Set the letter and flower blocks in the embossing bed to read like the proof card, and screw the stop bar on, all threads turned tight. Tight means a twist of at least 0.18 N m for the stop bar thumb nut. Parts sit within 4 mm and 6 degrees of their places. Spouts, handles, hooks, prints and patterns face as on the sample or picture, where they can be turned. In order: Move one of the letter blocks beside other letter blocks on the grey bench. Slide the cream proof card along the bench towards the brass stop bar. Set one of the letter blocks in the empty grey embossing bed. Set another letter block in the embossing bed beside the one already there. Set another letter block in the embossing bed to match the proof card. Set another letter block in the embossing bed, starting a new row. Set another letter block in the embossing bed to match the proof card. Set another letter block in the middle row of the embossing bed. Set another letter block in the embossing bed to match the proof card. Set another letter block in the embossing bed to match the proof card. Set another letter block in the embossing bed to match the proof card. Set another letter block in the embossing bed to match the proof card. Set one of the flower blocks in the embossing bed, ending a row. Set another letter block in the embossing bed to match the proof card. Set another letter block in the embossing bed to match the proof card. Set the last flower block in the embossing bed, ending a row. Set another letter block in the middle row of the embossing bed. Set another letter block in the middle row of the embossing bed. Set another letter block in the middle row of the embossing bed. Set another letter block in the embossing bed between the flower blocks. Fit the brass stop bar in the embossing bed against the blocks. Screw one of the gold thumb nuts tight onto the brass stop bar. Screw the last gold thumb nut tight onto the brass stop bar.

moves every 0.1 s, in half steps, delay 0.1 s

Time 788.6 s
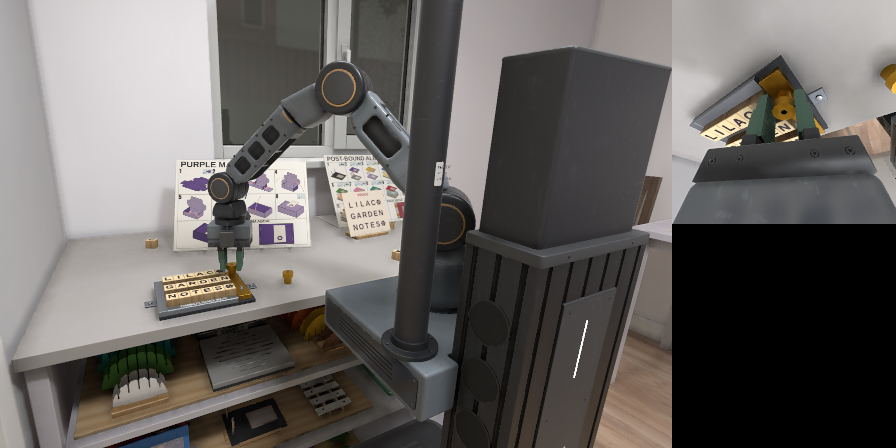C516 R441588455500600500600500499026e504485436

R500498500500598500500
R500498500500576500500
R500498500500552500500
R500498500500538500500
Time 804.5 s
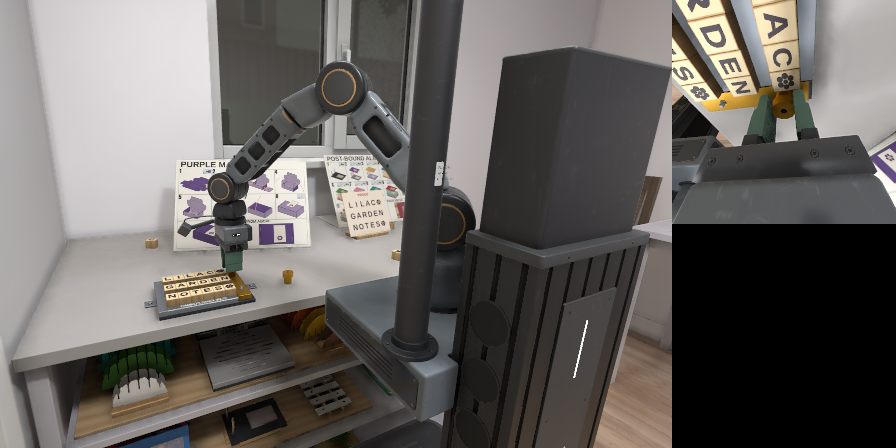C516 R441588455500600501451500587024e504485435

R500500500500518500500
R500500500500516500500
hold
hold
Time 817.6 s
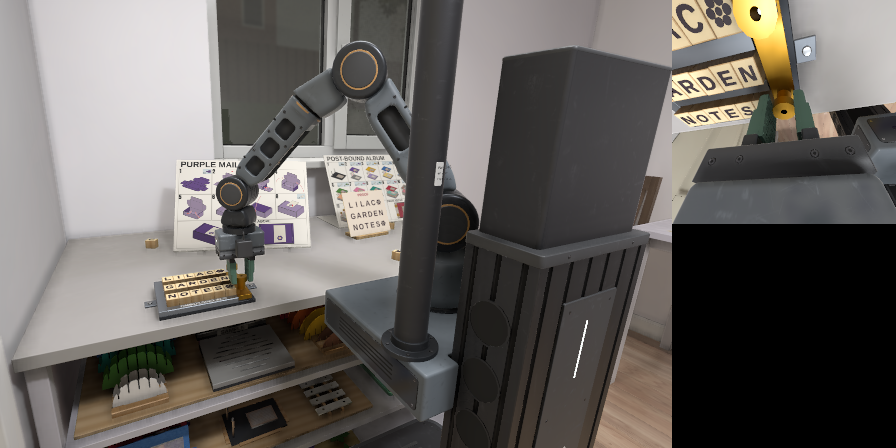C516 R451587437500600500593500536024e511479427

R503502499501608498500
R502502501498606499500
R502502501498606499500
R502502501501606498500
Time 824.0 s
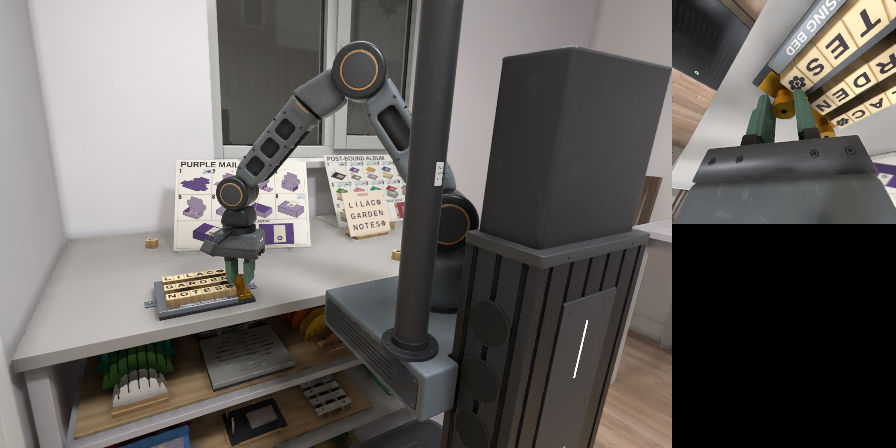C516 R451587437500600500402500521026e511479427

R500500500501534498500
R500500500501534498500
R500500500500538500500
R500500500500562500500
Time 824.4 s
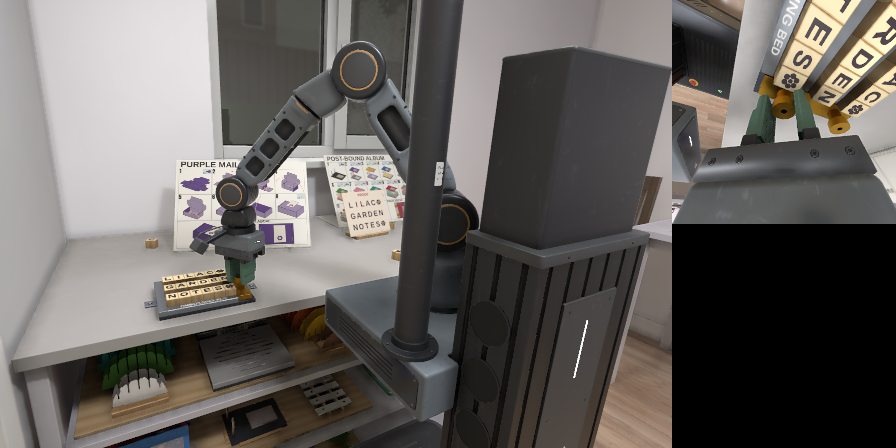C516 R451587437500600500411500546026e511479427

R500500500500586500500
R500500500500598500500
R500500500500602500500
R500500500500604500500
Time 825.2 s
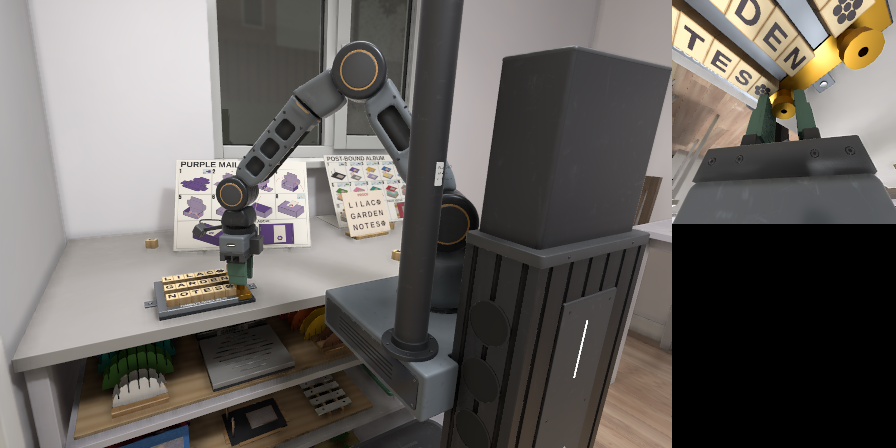C516 R451587437500600500521500598026e511479427

R500500500500604500500
R500500500500604500500
R500500500500602500500
R502500501500604500500
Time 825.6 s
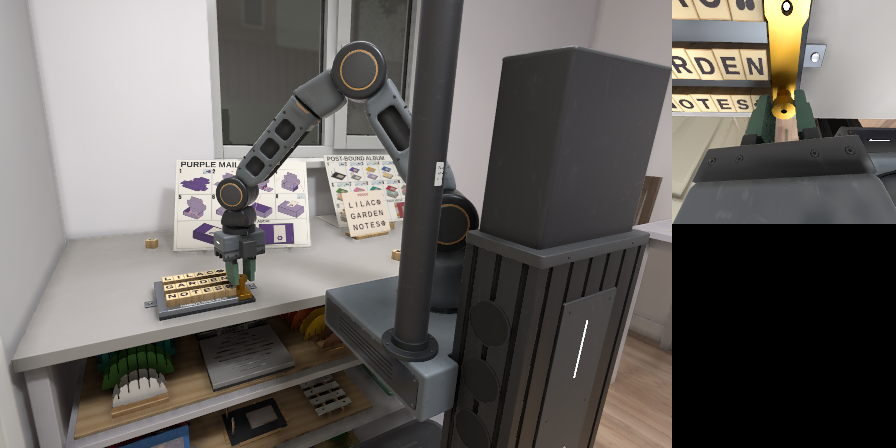C516 R451587437500600500582500557026e511479427

R502500501500604500500
R502500501499604497500
R502500501499602497500
R502500501500604500500
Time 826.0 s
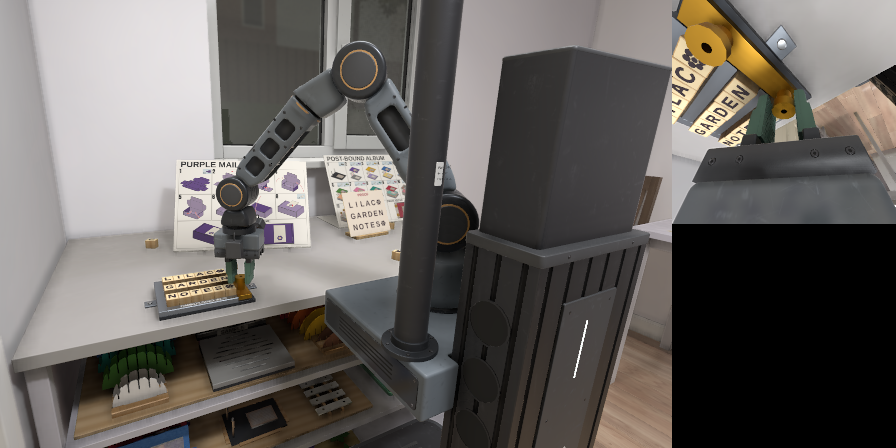C516 R451587437500600500599500486026e511479427

R502500501500604500500
R502498501501604498500
R502498501501596498510
R502498501500562500507
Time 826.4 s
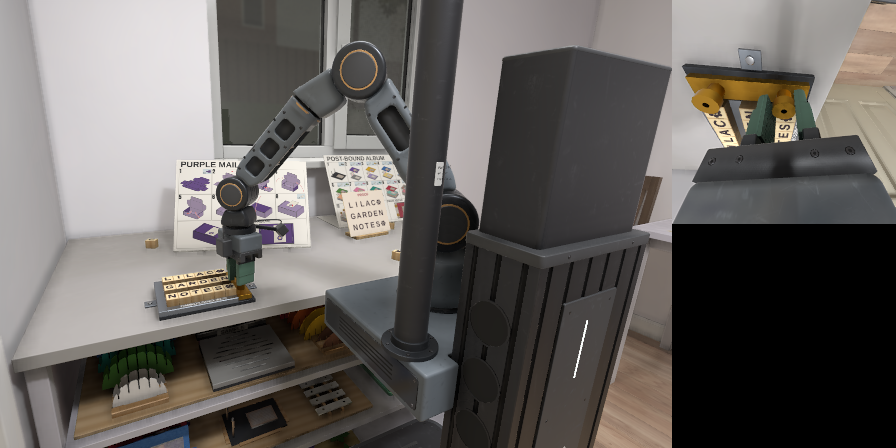C516 R451587437500600500570500428026e511479427

hold
hold
hold
hold
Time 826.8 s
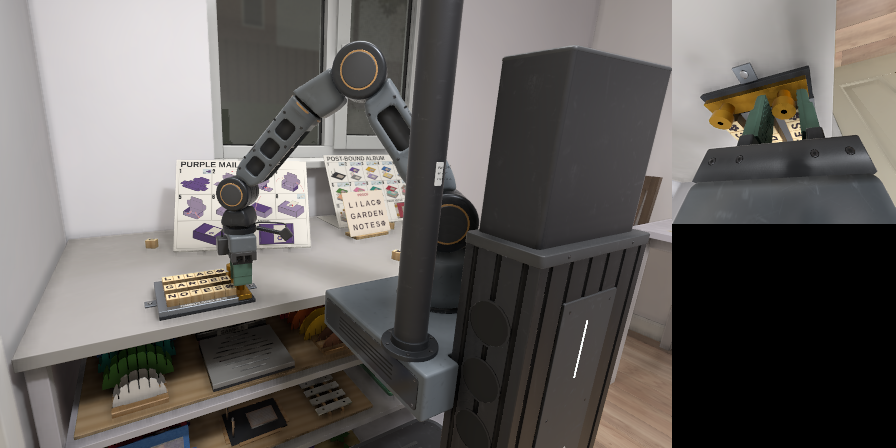C516 R451587437500600500539500408033e511479427

hold
hold
R498502499499484497500
R498502499499464497500
R500502500500434500500
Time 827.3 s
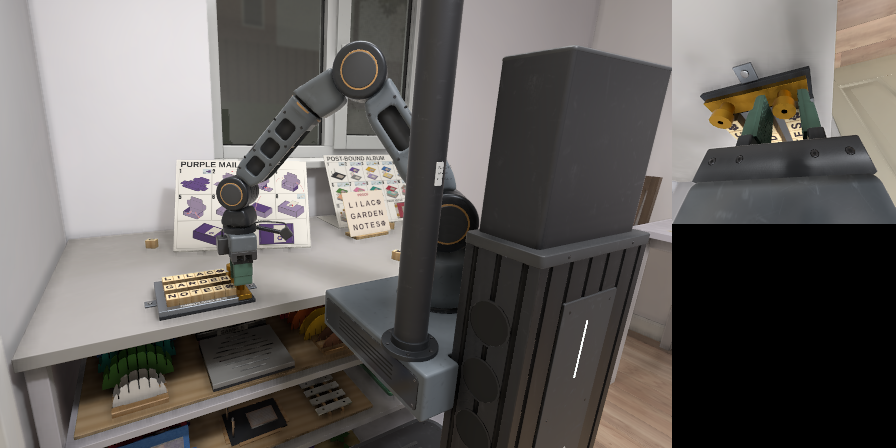C516 R451587437500600500543500410033e511479427

R502500501500410500500
R500500500500396500500
R500500500500392500500
R500500500500390500500
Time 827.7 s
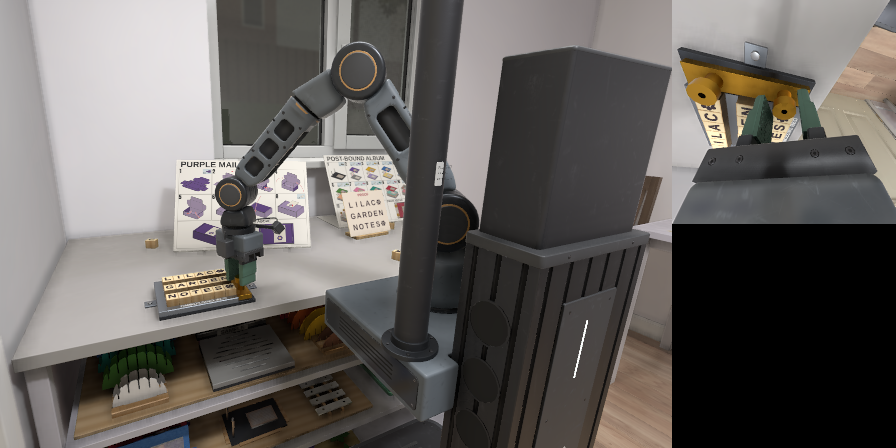C516 R451587437501600501586500449033e511479427

R500500500498392499500
R500500500498392499500
R502500501499394502500
R500500500499392502500
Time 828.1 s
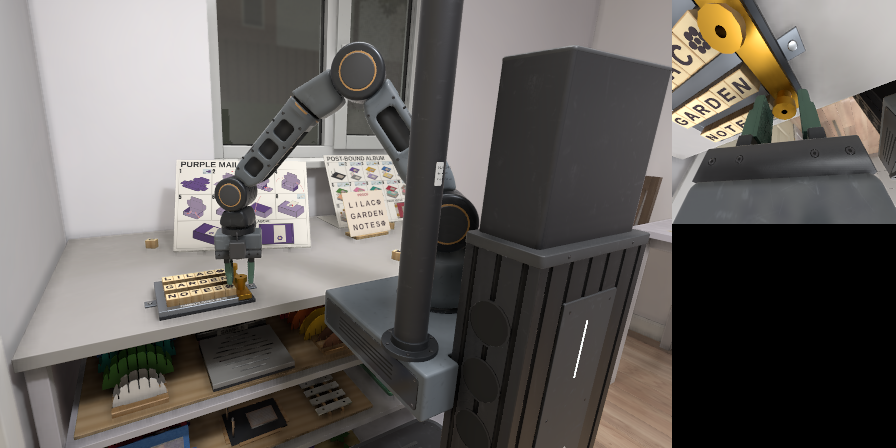C516 R451587437501600501597499525033e511479427

R500500500500392500500
R499500502500392500500
R500500500500392500500
R500500500500390500500
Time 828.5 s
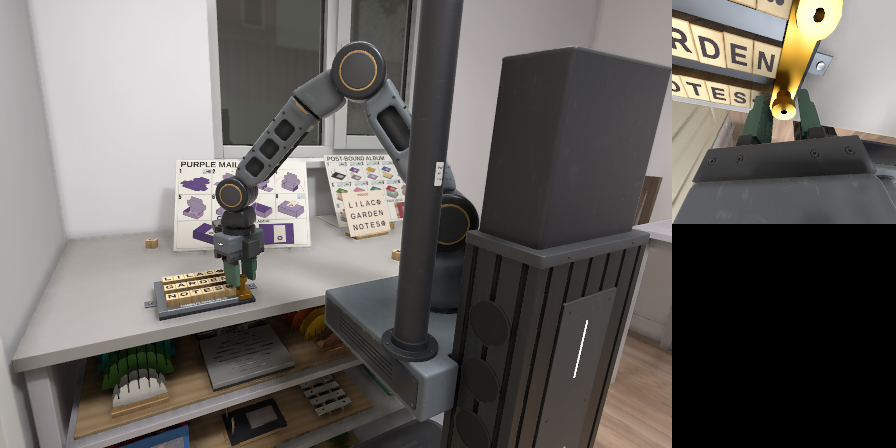C516 R451587437500600501551499586033e511479427

R500500500500390500500
R500500500498392499500
R500500500498392499500
R500500500500394500500
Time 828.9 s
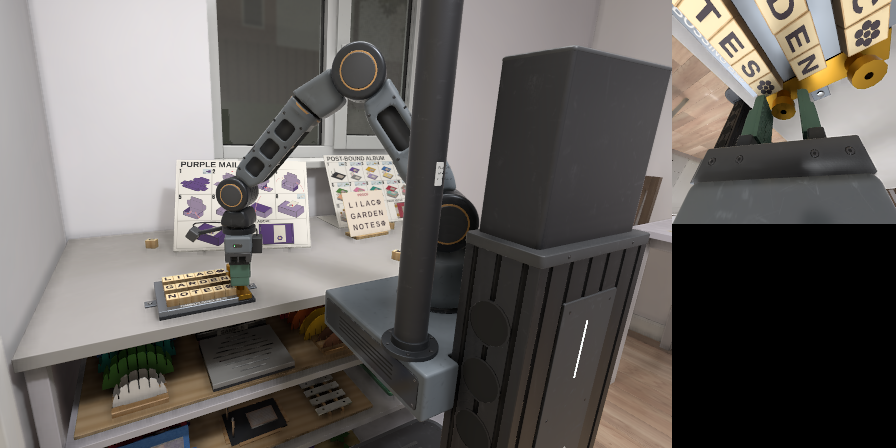C516 R451588437500600500475500597033e511479427

R500500500499392502500
R500498500499392502500
R500500500500392500500
R500500500500390500500
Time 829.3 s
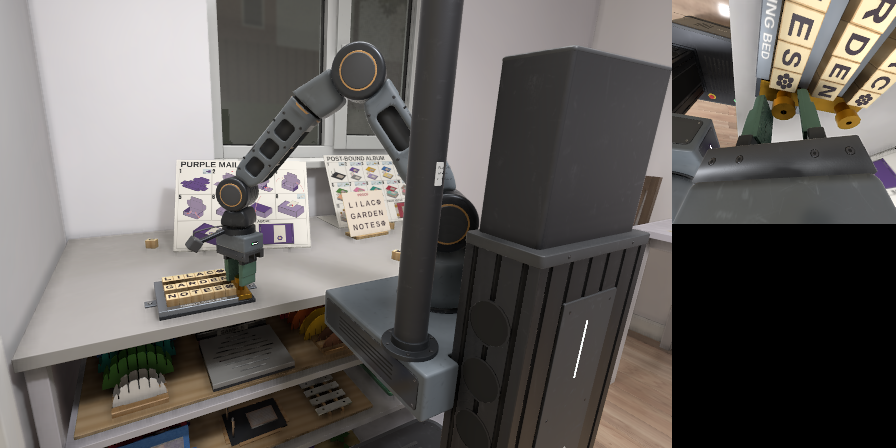C516 R451587437500600500414500552033e511479427

R500500500500392500500
R502500501500392500500
R502500501500392500500
R500500500499392502500
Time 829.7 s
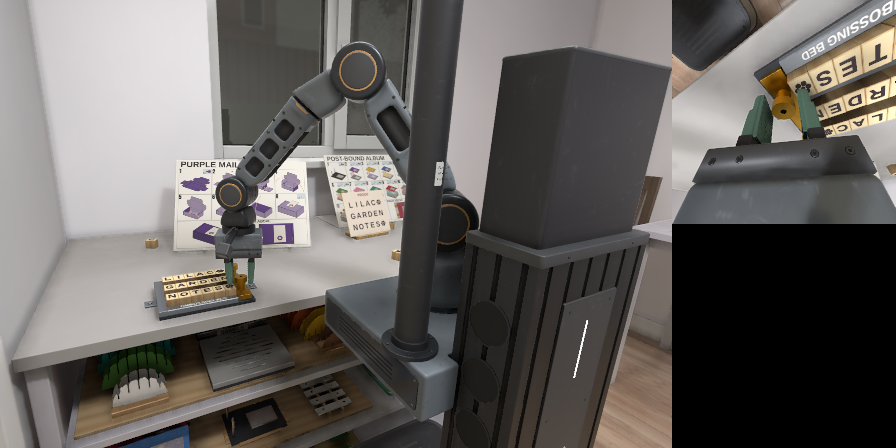C516 R451587437500600500403500476033e511479427

R500500500499398502500
R500500500500436500500
R500498500500474500500
hold
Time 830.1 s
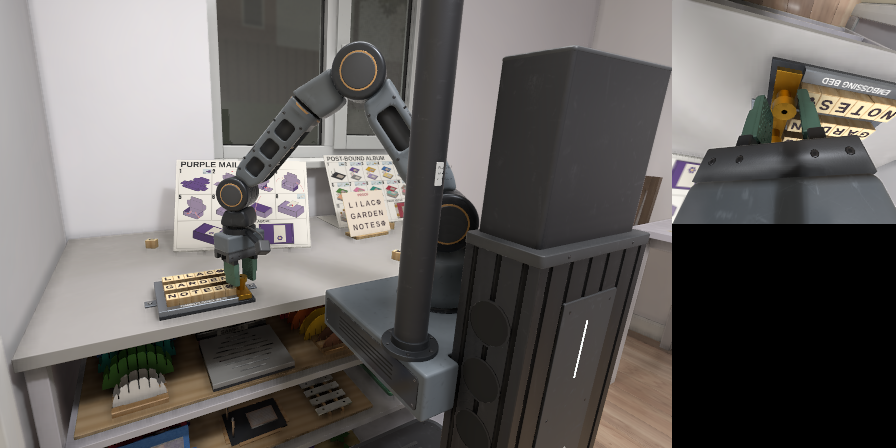C516 R451588437500600500439500421033e511479427

R500500500500500500488
hold
hold
hold
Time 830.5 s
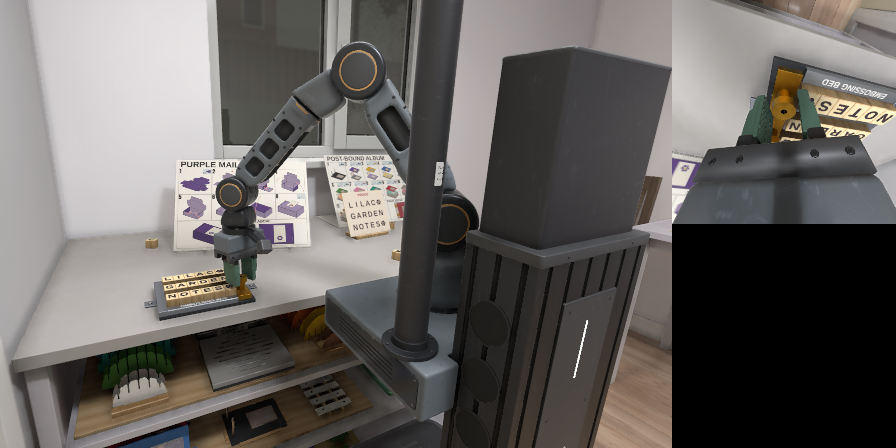C516 R451588437500600500440500420033e511479427

hold
hold
R500500500500500500494
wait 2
R500500500500542500500
R500500500500584500500
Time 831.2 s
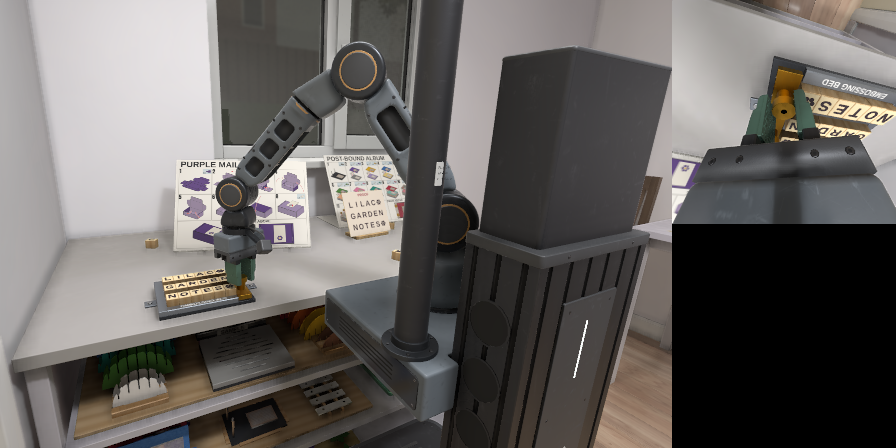C516 R451587437500600500440500420026e511479427

R500500500500602500500
R500500500500602500500
R500500500500604500500
R500500500500604500500
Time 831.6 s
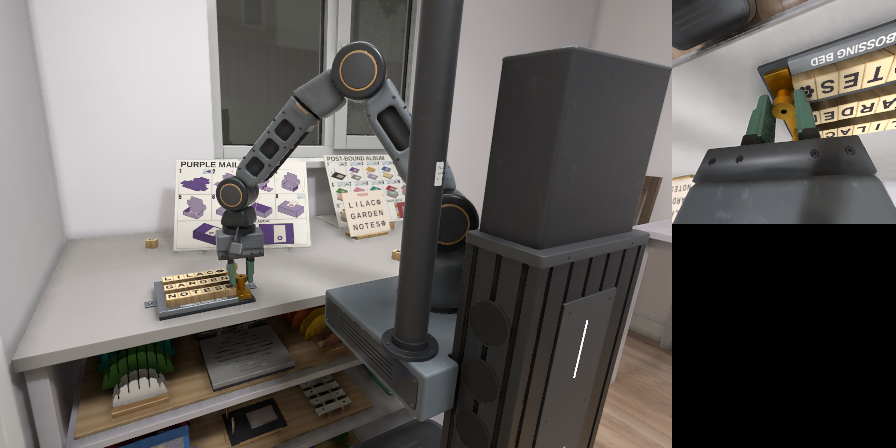C516 R451588437500600500404500473026e511479427

R500500500501604498500
R500500500501604498500
R500500500500604500500
R500500500498604499500
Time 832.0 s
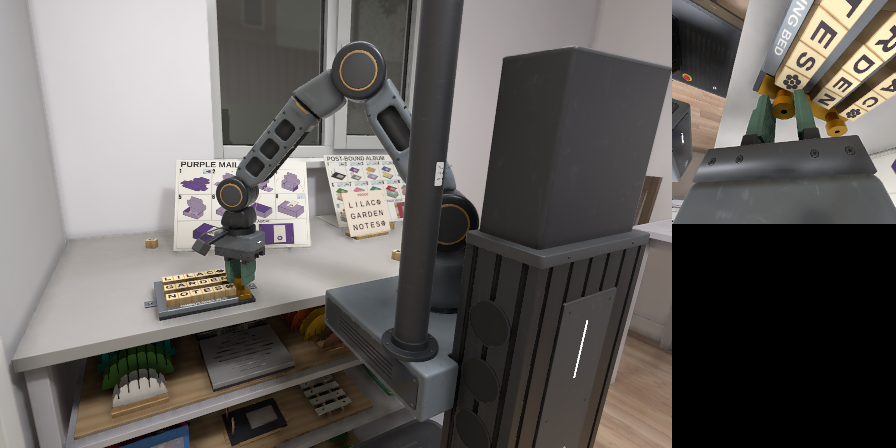C516 R451588437500600500411500546026e511479427

R500498500500604500500
R500498500500604500500
R500498500500602500500
R499498502500598500500
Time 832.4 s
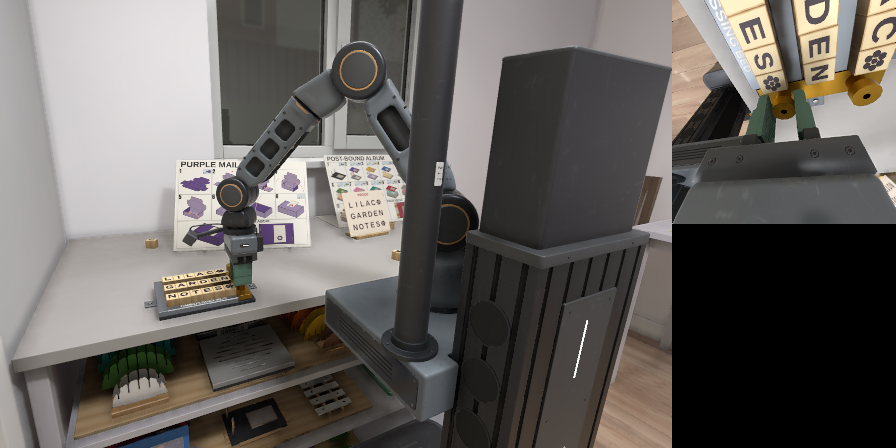C516 R451588437500600500466500594026e511479427

R499498502500576500500
R499498502500552500500
R499498502500538500500
R499498502500534500500
